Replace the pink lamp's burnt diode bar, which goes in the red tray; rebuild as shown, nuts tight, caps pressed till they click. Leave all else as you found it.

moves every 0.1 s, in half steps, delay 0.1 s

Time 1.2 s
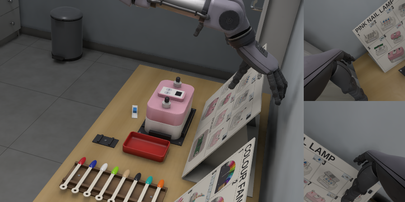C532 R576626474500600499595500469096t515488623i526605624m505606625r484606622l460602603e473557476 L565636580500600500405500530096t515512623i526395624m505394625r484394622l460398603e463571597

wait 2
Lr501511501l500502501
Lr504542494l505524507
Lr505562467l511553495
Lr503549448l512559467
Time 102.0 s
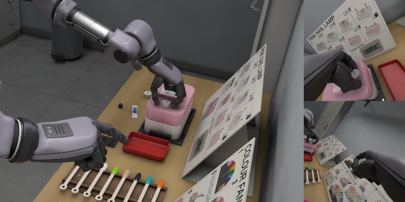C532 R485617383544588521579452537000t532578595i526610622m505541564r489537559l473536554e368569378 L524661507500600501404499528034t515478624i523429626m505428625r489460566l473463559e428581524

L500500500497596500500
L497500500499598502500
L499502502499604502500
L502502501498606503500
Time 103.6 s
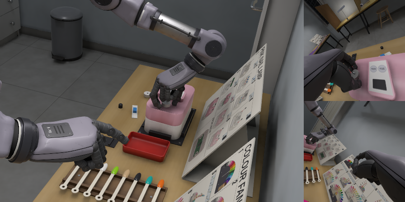C532 R485617383544588520579452537000t532578595i526610622m505541564r489537559l473536554e368570378 L525661507500600500598500517033t515477624i523429625m505429625r489460566l473463559e478580509

hold
hold
Lt500498500i500502500m500502500
Lt500495500i500505500m500505500
L502500501500498500500m500505500
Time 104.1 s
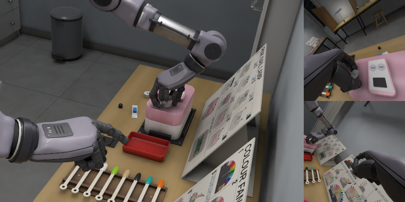C532 R484617383544588520579452537000t532578595i526610622m505541564r489537559l473536554e368570378 L525661507500600500599500517029t515476624i522431625m505431625r489460566l473463559e478581509

Lt500496500i500505500m500505500
L500500500t500496500i500505500m500505500
L500500500500496500500t500496500i500501500m500500499
L500500500500482500500t500496499i500503499m500503499
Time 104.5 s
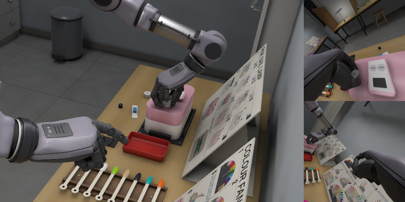C532 R484617383544588520579452537000t532578595i526610622m505541564r489537559l473536554e368570378 L525661507500600500598500518022t515472625i522435626m505435626r489460566l473463559e478580509

L500500500500464500500t501485496i499508498m500508497r500500498l500500498
L499500502500440500500t502481494i499511497m500511496r500500497
L499500502500418500500t503480493i499510497m500511496r500500497l500500497
L499500502500404500500t503478492i499511496m500512495r500500497
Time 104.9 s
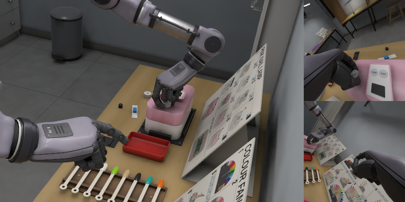C532 R485617383544588520579452537000t532578595i526610622m505541564r489537559l473536554e368569378 L525661507500600501582499558019t514470624i522437625m505436625r489460563l473463557e475581518

L499500502498396499500t504475491i499512496m500513495r500500497l500500498
L499500502498396499500t504474490m500514494r500500497l500500498
L497500500498394499500r500499497l500500498
L497500500498394499500r500499497l500499498
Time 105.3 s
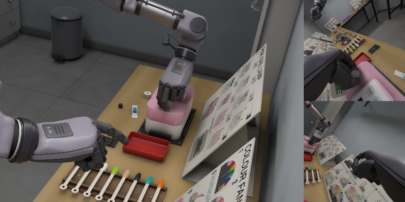C532 R484617383544588521579452537000t532578595i526610622m505541564r489537559l473536554e368569378 L525661507499600501527499596018t514470624i522437625m505436625r489460560l473463555e460580535

L497500500498394499500
L497500500500394497500
L497500500500394497500t505475490i499513495r500499499l500499498
L498500499500394497500
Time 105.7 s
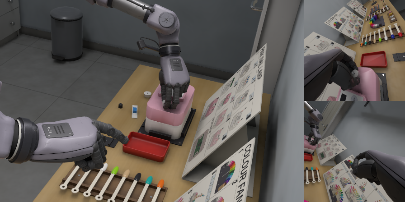C532 R484617383544588521579452537000t532578595i526610622m505541564r489537559l473536554e368570378 L524661507499600500451499587018t514469624i522436625m505436625r488459557l473462553e440579538

L500500500502400497500
L500500500504404498500
L498500499502408497500
L498500499502412497500
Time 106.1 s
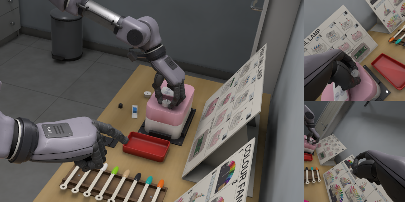C532 R484617382544588520579452537000t532578595i526610622m505541564r489537559l473536554e368570378 L524661507499600499405499531018t516469624i522436625m505436625r488458557l472461551e427582524

L498500499503412500500
L501500498503412500500
L501500498503404500500
L500500500503396500500
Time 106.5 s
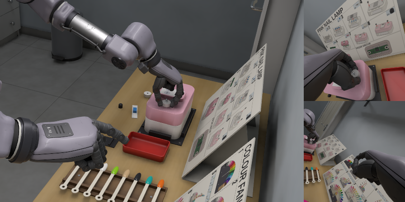C532 R484617383544588520579452537000t532578595i526610622m505541564r489537559l473536554e368570378 L524661507500600499410499457018t516469624i522436625m505436625r488458557l472461551e427583510

L500500500503394500500
L500500500503392502500
L500500500503394502500
L500500500502396501500
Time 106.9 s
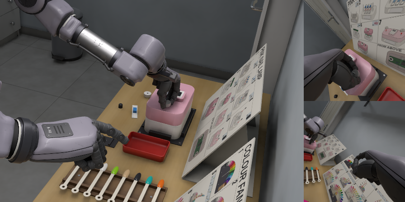C532 R485617383544588520579452537000t532578595i526610622m505541564r489537559l473536554e368570378 L525661507500600499459499409018t516469624i522436625m505436625r488458557l472461551e441585497

L500498500502396501500
L500498500500396503500t502475491m500513495r500499499l500499499
L500500500500400503500
L500498500502410504500
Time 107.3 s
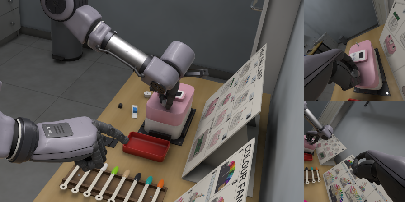C532 R485617383544588520579452537000t532578595i526610622m505541564r489537559l473536554e368570378 L525661507501600500542499409018t515470624i522436625m505436625r488457556l472460551e460584494

L500498500500428503500
L498500499500452503500
L498500499500478503500
L500498500499494502500
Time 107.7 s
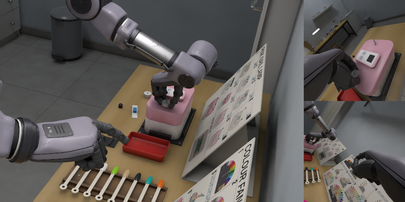C532 R485617383544588520579452537000t532578595i526610622m505541564r489537559l473536554e368570378 L525661507500600501572500431018t514470624i522437625m505436625r488457556l472460550e469583495

hold
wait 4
L498498499
hold
hold
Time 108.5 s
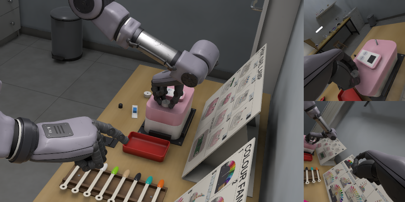C532 R485617383544588520579452537000t532578595i526610622m505541564r489537559l473536554e368570378 L525661507500600500573500432018t514470624i522437625m505436625r488457556l472460550e469583495

Lt504476491i499512497
Lt502488497i500506499m500506498
Lt499500500i500500499m500500501
L500498500500502500500t500501500i500499499m500499500
L500498500500504500500
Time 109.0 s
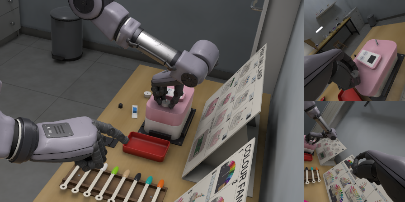C532 R484617383544588520579452537000t532578595i526610622m505541564r489537559l473536554e368570378 L525661507500600500572500431022t514472624i522435625m505435626r488457556l472460550e469583495

L501500498500518500500t500500499i500499500m500499499
L501500498500536500500t500500499i500499500m500499499
L498500499500560500500t500505500i500495501m500495500r500501501l500500501
L498500499500582500500t500506501i501493501m500494500r500502505l500501504
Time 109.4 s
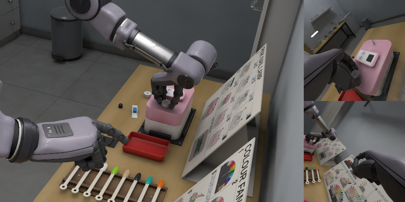C532 R484617383544588520579452537000t532578595i526610622m505541564r489537559l473536554e368570378 L525661507500600500558500419024t515473624i522434625m505433625r488457556l472460550e463584494

L498502499500598500500m500496500r500503506l500501505
L497502500500604500500t500502500i500499500r500502506l500501504
L497500500500604497500r500501505l500501504
L497500500500604497500r500500504l500501504
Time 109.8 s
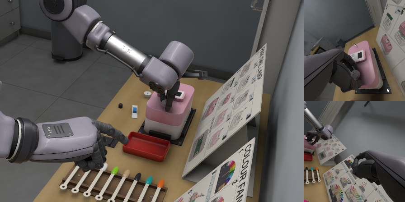C532 R484617383544588520579452537000t532578595i526610622m505541564r489537559l473536554e368570378 L525661507499600500488500401034t515478624i523428626m505428625r489460563l473461556e444585496

L497500500500604497500l500501503
L497500500498604499500
L499500502498606499500
L499500502498606499500
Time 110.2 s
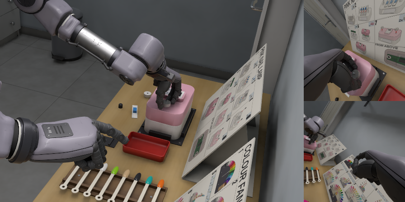C532 R484617383544588521579452537000t532578595i526610622m505541564r489537559l473536554e368570378 L524661507499600501416499446034t515478624i523429625m505429625r489460566l473462559e429584506

L499500502498598499500
L499498502497592498500
L500498503497590498500
L500500503498586499500
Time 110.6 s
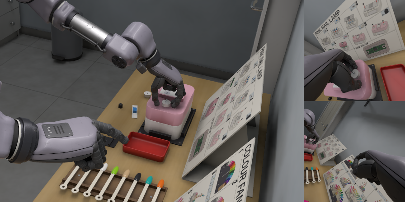C532 R484617383544588521579452537000t532578595i526610622m505541564r489537559l473536554e368569378 L524661507499600501400499505034t515478624i523429625m505429625r489460566l473462559e426582520

L502500501497590500500
L502498501496594502500
L502498501498598503500
L502498501499604502500
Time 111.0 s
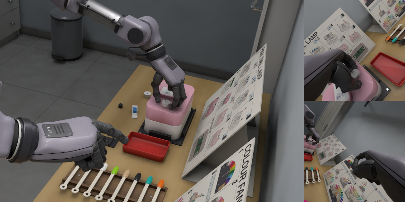C532 R484617383544588520579452537000t532578595i526610622m505541564r489537559l473536554e368570378 L524661508500600501426499567034t515478624i523429625m505429625r489460566l473462559e436580536

L503498500496606502500
L502498501496608502500
L502498501498608503500
L503498500498604503500
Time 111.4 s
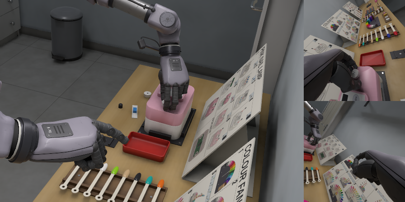C532 R484617383544588520579452537000t532578595i526610622m505541564r489537559l473536554e368570378 L524661508501600501506499600034t515478624i523429625m505428625r489460566l473462559e456580537

L501498498498604503500
L501498498500606503500
L501498498500606503500
L502498497500600503500
